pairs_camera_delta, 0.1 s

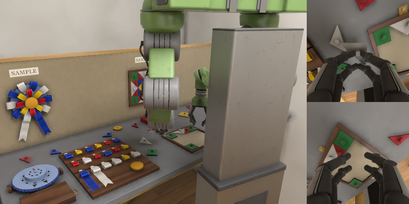R 246 110 1338, -3 97 22, 97 9 -24, 32, tips 18 -24 147, 18 24 147, -18 24 147, -18 -24 147. L 33 142 1229, -2 95 31, 97 -6 24, 8, tips 19 12 146, 18 -12 146, -18 -4 146, -18 7 146. Base. Camera 1452, 0 -95 -31

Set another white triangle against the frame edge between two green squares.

R: position x=+0 y=+0 z=+0 rotation rx=+0.0 ry=+0.0 rz=+0.0 grip=-1 thumb thumb_x=+0 thumb_y=+0 thumb_z=+0 index index_x=+0 index_y=+0 index_z=+0 middle middle_x=+0 middle_y=+1 middle_z=+0 ring ring_x=+0 ring_y=+0 ring_z=+0 | L: position x=+50 y=+8 z=-2 rotation rx=+0.2 ry=+10.5 rz=+2.8 grip=-8 thumb thumb_x=+0 thumb_y=-11 thumb_z=-5 index index_x=+0 index_y=+16 index_z=-7 middle middle_x=+0 middle_y=+14 middle_z=-8 ring ring_x=+0 ring_y=-15 ring_z=-7 | base forward=+0 left=+0 turn_left=+0.0
